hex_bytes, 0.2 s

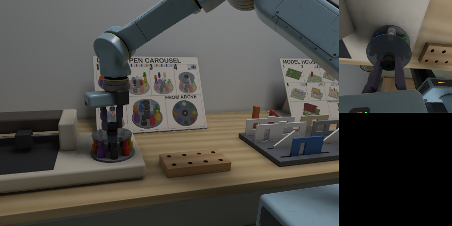R -129 231 661, 0 100 0, 83 0 56, 28. Camera 358, 1 29 96, 100 -4 0

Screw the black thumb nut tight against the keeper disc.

7D97F38088067FEA98FFF
